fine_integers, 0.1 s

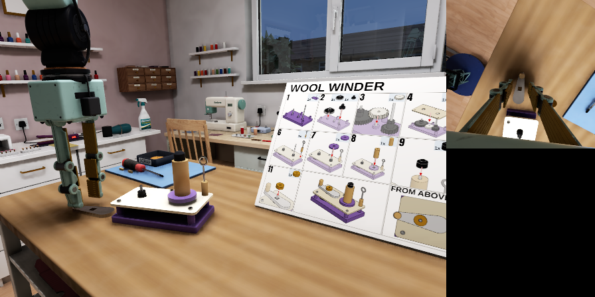R 574 279 49, 0 0 -100, 98 20 0, 46. Base. Camera 208 -296 270, 84 49 -22, 50 -87 -4
57383,27857,4890,-19914,-24281,13,4625,0,0,0

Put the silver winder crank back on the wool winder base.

57391,27840,2973,-19928,-24294,-43,4625,-11,9,-2
